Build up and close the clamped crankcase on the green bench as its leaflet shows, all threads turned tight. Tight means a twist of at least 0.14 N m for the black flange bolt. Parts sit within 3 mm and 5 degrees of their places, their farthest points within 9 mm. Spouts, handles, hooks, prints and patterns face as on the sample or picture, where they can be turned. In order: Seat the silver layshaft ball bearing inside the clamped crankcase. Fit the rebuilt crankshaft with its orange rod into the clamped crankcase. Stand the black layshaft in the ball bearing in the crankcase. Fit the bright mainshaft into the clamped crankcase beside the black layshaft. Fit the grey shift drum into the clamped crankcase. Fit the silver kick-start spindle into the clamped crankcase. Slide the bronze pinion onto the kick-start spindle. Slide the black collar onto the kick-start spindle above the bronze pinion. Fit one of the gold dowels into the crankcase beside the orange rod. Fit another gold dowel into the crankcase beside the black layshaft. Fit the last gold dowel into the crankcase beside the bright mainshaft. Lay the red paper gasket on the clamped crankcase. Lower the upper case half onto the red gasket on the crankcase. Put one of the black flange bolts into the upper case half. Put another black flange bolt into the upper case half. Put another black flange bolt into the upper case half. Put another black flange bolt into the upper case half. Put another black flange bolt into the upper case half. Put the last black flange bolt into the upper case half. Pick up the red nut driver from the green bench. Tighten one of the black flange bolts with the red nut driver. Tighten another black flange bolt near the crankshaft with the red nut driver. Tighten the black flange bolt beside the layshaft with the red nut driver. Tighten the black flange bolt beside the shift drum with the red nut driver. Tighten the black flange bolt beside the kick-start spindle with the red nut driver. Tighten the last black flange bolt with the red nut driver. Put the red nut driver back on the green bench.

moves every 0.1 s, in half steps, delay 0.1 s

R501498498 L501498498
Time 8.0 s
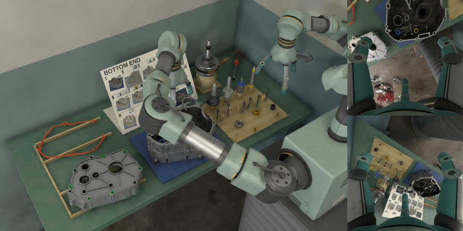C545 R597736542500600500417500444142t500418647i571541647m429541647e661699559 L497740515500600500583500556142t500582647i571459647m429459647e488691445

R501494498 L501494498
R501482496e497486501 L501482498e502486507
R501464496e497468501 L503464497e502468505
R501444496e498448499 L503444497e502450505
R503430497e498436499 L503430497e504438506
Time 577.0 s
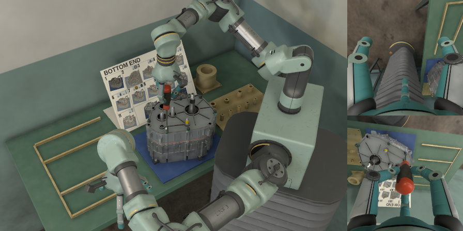C545 R492730509500600500401500484028t500479646i519511647m480511646e537672563 L463745412500600500414500552142t500582646i571459647m429459647e498703354

hold
hold
R502496501500550500500
R502496501500598500500
R502496501499640502500
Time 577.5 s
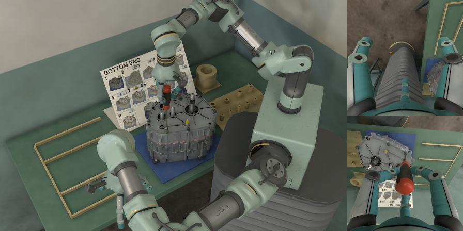C545 R492730509500600500400500495027t500479646i519511646m481511646e537672563 L463745413500600500414500552142t500582646i571459647m429459647e498703354

R504496501499658502500
R504496501499664502500
R504496501499666502500
R504496501500668500500
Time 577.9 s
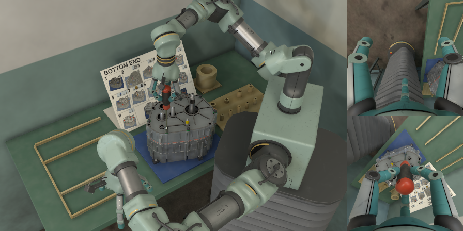C545 R492730509500600500437500577027t500479646i519511646m481511646e537673563 L463745413500600500414500552142t500582646i571459647m429459647e498703354

R504496501500668500500
R504496501499668502500
R504496501499668502500
R504496501499668502500
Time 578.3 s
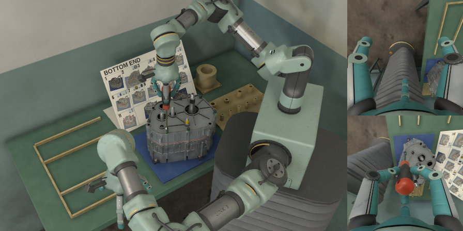C545 R492730509500600500510500599027t500479646i519511646m481511646e537673563 L463746412500600500414500552142t500582646i571459647m429459647e498703354

R504496501499668502500
R504496501500666500500
R504496501500666500500
R504496501500666500500
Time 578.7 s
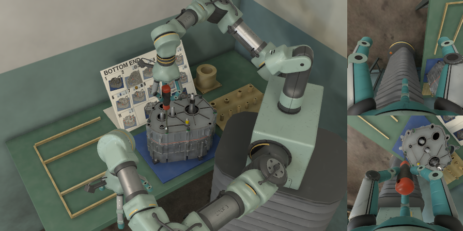C545 R492730509500600500584500554027t500479646i519511646m481511646e536674564 L463745413500600500414500552142t500582646i571459647m429459647e498703354

R504496501499668502500e490516503
R504496501499668502500
R504496501499668502500
R504496501500668500500
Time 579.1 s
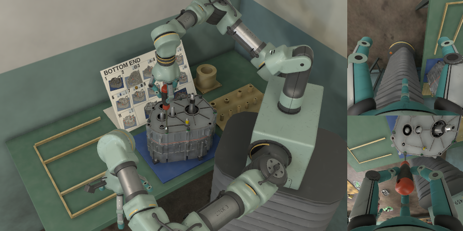C545 R492730509500600500591500458027t500479646i519511646m481511646e535676565 L463745412500600500414500552142t500582646i571459647m429459647e498703354

R504498499500668500500
R504498499500668500500
R504496501500668500500
R504496501500666500500
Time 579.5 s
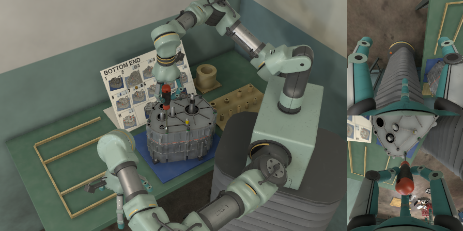C545 R492730509500600500524500403027t500479646i519511646m481511646e534678565 L463745412500600500414500552142t500582646i571459647m429459647e498703354

R502496501499666502500
R504496501499668502500
R504496501499660502500t500507497i490495495m510494495
R504496501498618499500t500502499i496498499m503498499
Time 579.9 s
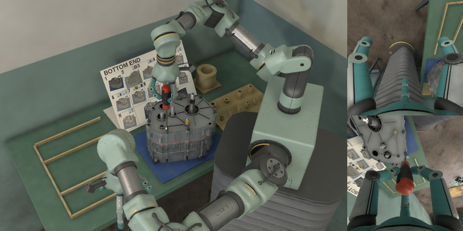C545 R492730509500600500440500420027t500479646i519511646m481511646e533680565 L463746413500600500414500552142t500582646i571459647m429459647e498703354

R504496501500570500500t500499500i501500500m499500500
Rt500498500i502501500m498501500
Rt500497500i503502500m497502500
Rm498501500
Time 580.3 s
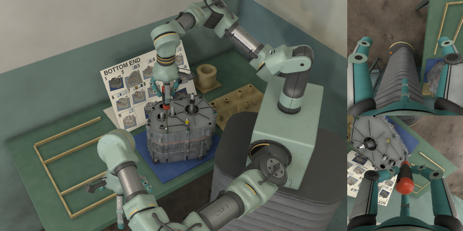C545 R492730509500600500418500442033t500476646i521512647m478512646e533680565 L463745412500600500414500552142t500582646i571459647m429459647e498703354

hold
Rt500498500
R504500501500490500500
R504500501500450500500
R504498501500402500500
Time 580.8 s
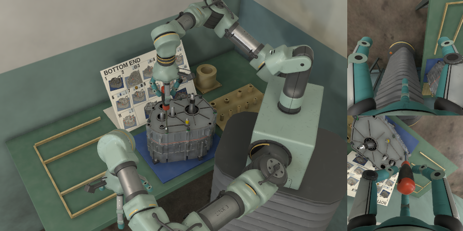C545 R492730509500600501420501440037t500474646i523513647m477513646e533680565 L463745412500600500414500552142t500582646i571459647m429459647e498703354

R504498501500362500500
R504498501500344500500i501501500
R504498501500336500500
R502498501500334500500
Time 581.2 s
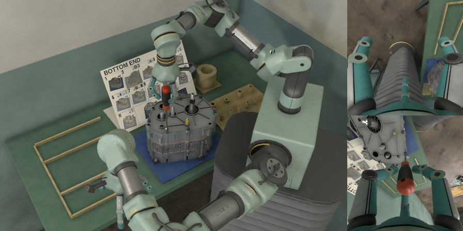C545 R492730509500600500476500403037t500474646i523513647m477513646e534678565 L463745412500600500414500552142t500582646i571459647m429459647e498703354

R502498501500332500500
R502498501500332500500
R504498501500332500500
R504498501500334500500
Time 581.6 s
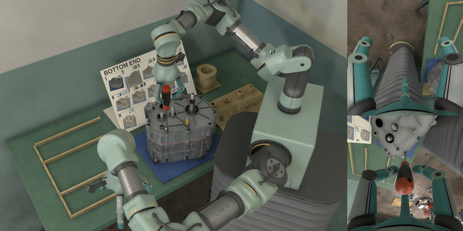C545 R492730509500600500552500415037t500474646i524514647m477513646e535677565 L463745412500600500414500552142t500582646i571459647m429459647e498703354

R504498501500334500500
R504498501500332500500
R504496501500332500500
R504498501500332500500
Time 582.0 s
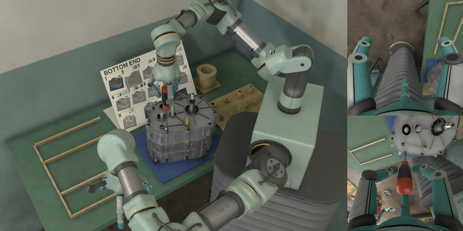C545 R492730509500600500600500498038t500474646i524514647m477513646e536675564 L463745412500600500414500552142t500582646i571459647m429459647e498703354

R504498501500332500500
R504498501500332500500
R504498501500332500500
R504498501500334500500
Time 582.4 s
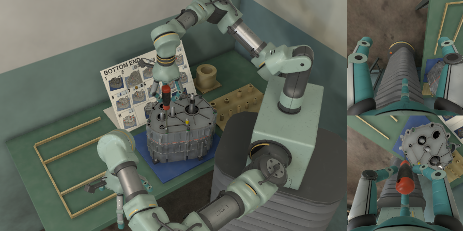C545 R492730509500600500564500577038t500474646i524514647m477513646e536674564 L463745412500600500414500552142t500582646i571459647m429459647e498703354

R504498501500334500500
R504498501500332500500
R502498501500332500500
R502498501500332500500
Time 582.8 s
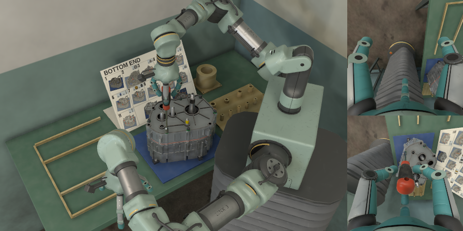C545 R492730509500600500480500598038t500474646i524514647m477513646e537673564 L463745412500600500414500552142t500582646i571459647m429459647e498703354

R502498501500332500500
R504498501500332500500
R504498501500332500500
R504498501500342500500t500503500i496498499m503498500
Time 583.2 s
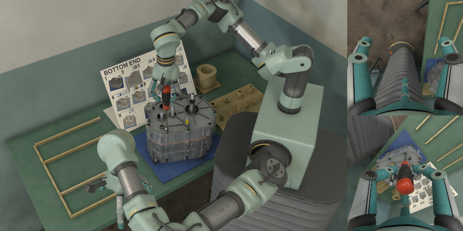C545 R492730509500600500416500555038t500474646i524514647m477513646e537673563 L463745412500600500414500552142t500582646i571459647m429459647e498703354

R503498503500384500500t500504500i495497499m504498500
R503498503500432500500i495498500m504498500
R504498501500470500500t500504500i496498500m504498500
Rt500499500i499500500m501500500
